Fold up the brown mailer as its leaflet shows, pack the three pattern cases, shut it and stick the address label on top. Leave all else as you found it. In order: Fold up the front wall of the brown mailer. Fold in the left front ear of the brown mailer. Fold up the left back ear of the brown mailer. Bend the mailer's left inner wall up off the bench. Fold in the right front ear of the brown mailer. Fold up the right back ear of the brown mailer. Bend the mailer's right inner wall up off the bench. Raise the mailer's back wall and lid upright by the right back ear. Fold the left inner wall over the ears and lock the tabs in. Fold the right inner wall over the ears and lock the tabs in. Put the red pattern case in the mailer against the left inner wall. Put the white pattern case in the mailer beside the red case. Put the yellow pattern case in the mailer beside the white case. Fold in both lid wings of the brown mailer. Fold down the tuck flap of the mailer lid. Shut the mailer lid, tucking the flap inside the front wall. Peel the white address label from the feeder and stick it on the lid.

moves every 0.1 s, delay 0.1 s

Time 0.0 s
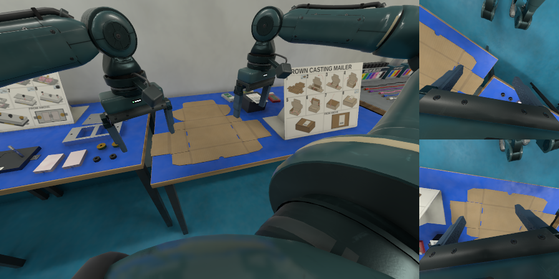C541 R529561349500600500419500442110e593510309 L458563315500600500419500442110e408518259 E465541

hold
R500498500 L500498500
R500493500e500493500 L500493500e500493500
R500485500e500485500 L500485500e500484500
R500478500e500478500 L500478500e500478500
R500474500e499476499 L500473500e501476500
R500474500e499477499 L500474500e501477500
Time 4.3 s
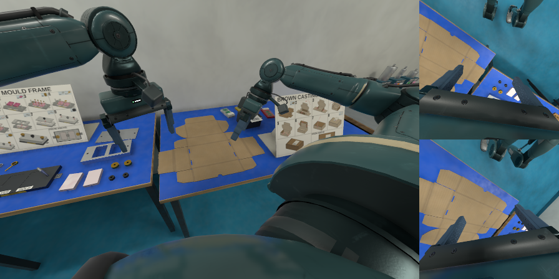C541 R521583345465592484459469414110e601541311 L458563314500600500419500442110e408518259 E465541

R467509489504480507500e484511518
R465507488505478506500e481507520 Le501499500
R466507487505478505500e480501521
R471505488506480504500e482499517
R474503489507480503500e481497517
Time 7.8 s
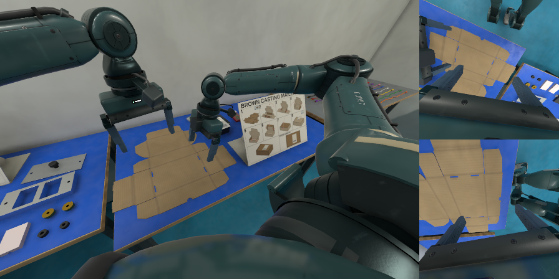C541 R488591333479597485558500418110e573531332 L458563314500600500419500442110e409517258 E465541

B520468460
B517472465
B514477471
B511483478
B507489486
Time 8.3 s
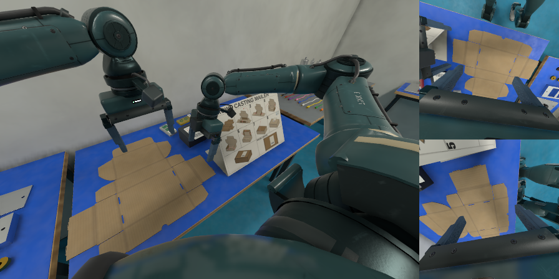C541 R488591333479597485558500419110e573531332 L458563314500600500419500442110e408517258 E465541

hold
hold
hold
hold
hold
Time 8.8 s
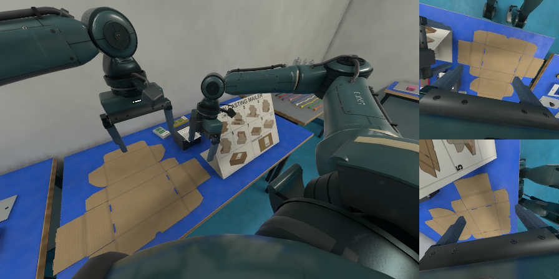C541 R488591333479597485558500419110e574531332 L458563315500600500419500442110e409517259 E465541

hold
hold
E501500
E516500
E545499
E578498
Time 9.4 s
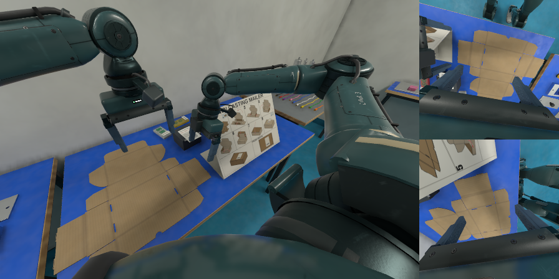C541 R489591333479597485557500418110e575531331 L459563315500600500418500443110e409517259 E465541

E604497
E612496
E600497
E570498
hold
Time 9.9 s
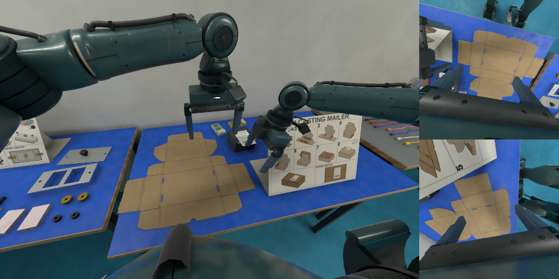C540 R539591324474597497513500401110e615531283 L505564322500600500401500487110e434517296 E493540

hold
hold
hold
hold
hold
R496503503500500500470 L496509498500506500470
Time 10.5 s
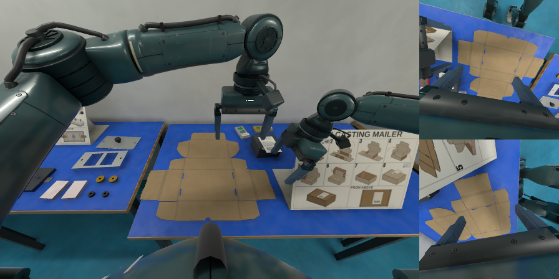C540 R552591318474597500499500400110e621531267 L518564320500600500400500500110e444517304 E500540

R491507505500500501500 L491519495501513500500
R485511508 L488525494501517501500
R482513511500500501500 L488526494501518501500
R479515513500500502500 L488526494500519501500
R478517513500500502500 L488527494500519501500
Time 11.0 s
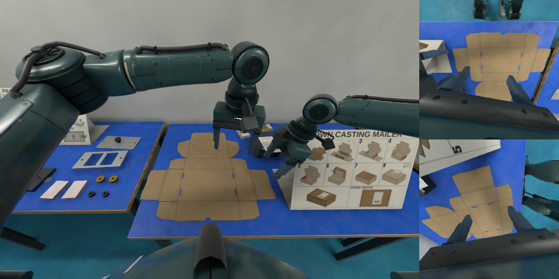C540 R546596322473596500500500400080e618532273 L513574317499600501403499525080e439522305 E500540

R478517513500500502500 L488526494501518501500
R478517514501500502500 L488526493501518500500
R477516514501500502500e483503520 L488526494500519501500e487511501
R477517513500500502500e481503520 L488526494500519501500
R478516513500500502500 L488526494501518501500
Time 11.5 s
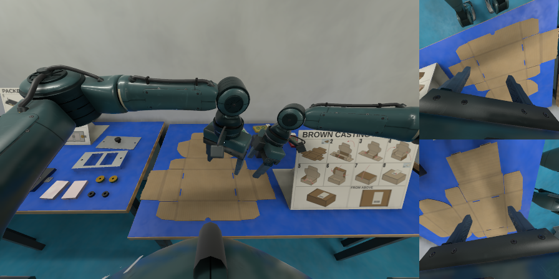C540 R534605329469595500500500400080e610534284 L507588314498600502417497556080e433530307 E500540

R478517513500500502500 L488526493501518500500
R477516514 L488527493501518501500
R477517514500500502500 L488526494501518501500
R477516514501500502500 L488526494500519501500
R478517513501500502500 L488526494500519501500
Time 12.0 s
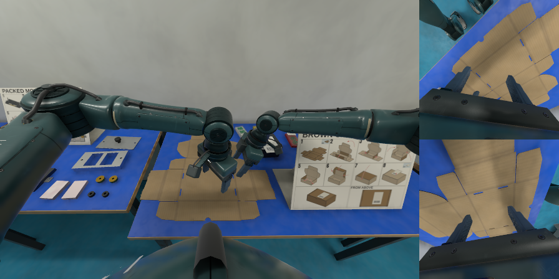C540 R522614336466594500500499400080e599539293 L500602311499600505440495580080e427537307 E500540

R478517513501500502500 L488527493501518501500
R478517514500500502500 L489526493501518500500
R477516514500500502500e477510512 L489526494501518500500e490510499
R477515513500500502500 L488526494501518501500
R480514512 L488526493501519501500
